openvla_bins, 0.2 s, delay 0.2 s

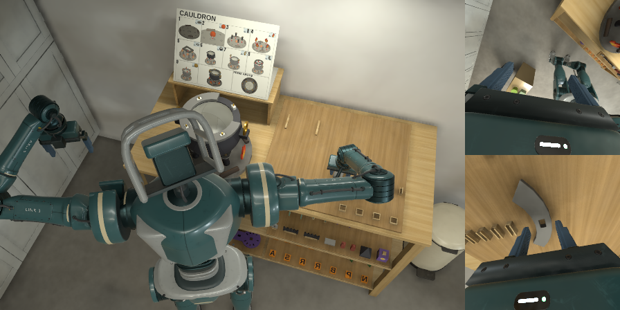R 427 74 1631, 9 37 92, -96 -22 19, 50. L -514 -14 1308, 4 55 84, 99 -11 3, 110. Base. Camera 1469, -4 -55 -84

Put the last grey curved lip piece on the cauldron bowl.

127 130 134 128 128 125 117 128 128 128 128 128 128 255 128 128 128
